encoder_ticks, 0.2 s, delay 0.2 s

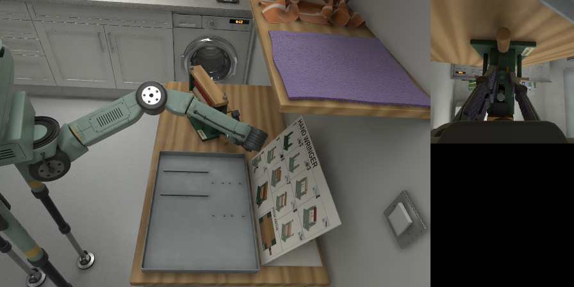R joints -14 110 125 63 -80 -111 49, 851 81 99, -5 86 -50, -100 -7 -3, 24. Torso joints 592. Base. Camera 447 -708 890, 30 64 -71, 93 -36 7
1889,3305,3466,2767,1135,780,2608,24,592,0,0,2048

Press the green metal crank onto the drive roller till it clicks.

1869,3313,3463,2790,1142,789,2603,0,592,0,0,2048
